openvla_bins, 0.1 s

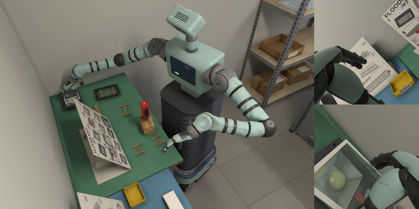R -602 -71 1634, 1 64 77, -92 31 -25, 81, tips 13 -14 101, 18 94 101, 3 94 103. L 69 210 1100, -36 79 50, 80 -1 60, 81, tips 13 10 103, 18 -89 104, 3 -89 105. Base. Camera 1165, -4 -70 -71

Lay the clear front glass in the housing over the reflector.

127 132 132 128 128 128 255 128 128 128 128 128 128 128 128 128 128 128 128 128 128 128 255 128 128 128 128 128 128 128 128 128 128 128 128
